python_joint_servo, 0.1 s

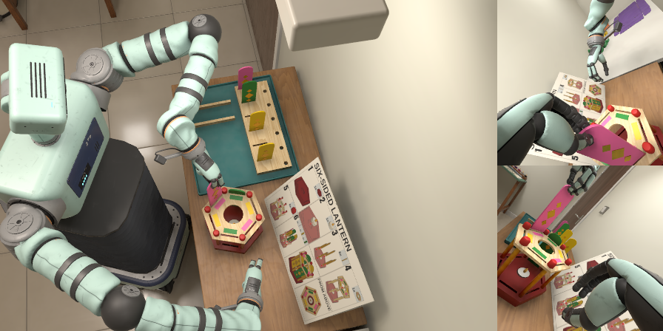R joints 103 45 -133 57 -135 -74 -89, 585 -162 199, -3 32 -95, 7 94 32, 25, tips 13 21 104, 18 58 105, 3 59 105. L joints 99 55 -73 129 87 -87 102, 426 30 311, 9 -3 -100, -90 43 -9, 0, tips 13 -33 104, 20 -45 106, 6 -46 105. Torso joints 269. Base. Camera 601 -368 1439, -7 38 -92, 97 23 2
right.servo_j([1.790, 0.789, -2.328, 0.997, -2.355, -1.294, -1.560])
right.gripper.move(0.025)
right.move_thumb(0.013, 0.021, 0.104)
right.move_index(0.018, 0.058, 0.105)
right.move_middle(0.003, 0.059, 0.105)
left.servo_j([1.720, 0.963, -1.274, 2.251, 1.516, -1.522, 1.780])
left.gripper.move(0.000)
left.move_thumb(0.013, -0.033, 0.104)
left.move_index(0.020, -0.045, 0.106)
left.move_middle(0.006, -0.046, 0.105)
torso.move(0.269)
base.move(0.000, 0.000, 0.000)

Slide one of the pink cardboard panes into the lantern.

right.move_middle(0.004, 0.059, 0.105)
left.servo_j([1.700, 0.953, -1.285, 2.256, 1.483, -1.520, 1.792])
left.move_thumb(0.013, -0.040, 0.102)
left.move_index(0.019, -0.042, 0.104)
left.move_middle(0.005, -0.043, 0.104)
